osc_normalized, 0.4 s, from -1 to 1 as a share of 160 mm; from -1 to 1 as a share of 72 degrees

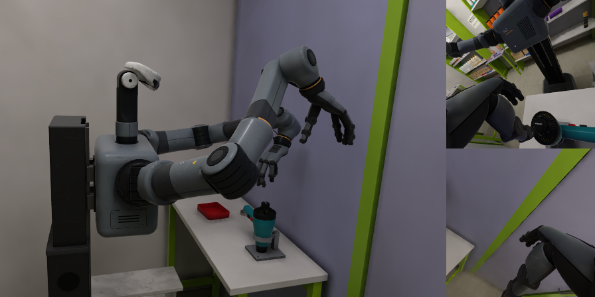R 540 -276 524, 0 0 -100, 100 0 0, 96, tips 17 -13 122, 29 106 123, 6 107 125, -18 107 121. L 556 86 293, 0 0 -100, 82 57 0, 57, tips 17 -10 124, 27 -83 125, 6 -83 125, -13 -40 67. Base. Camera -50 -1192 717, 31 92 -22, 95 -31 6

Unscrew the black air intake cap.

[0.000, 0.000, 0.000, 0.000, 0.000, 0.000, -1.00, 0.000, 0.000, 0.000, 0.000, 0.000, 0.000, 0.000, 0.000, 0.000, 0.000, 0.000, 0.000, 0.000, -0.008, -0.143, -0.002, 0.002, -0.088, -0.19, 0.000, 0.000, 0.000, 0.000, 0.000, 0.000, 0.000, 0.000, 0.000, 0.000, 0.000, 0.000, 0.000, 0.000, 0.000]
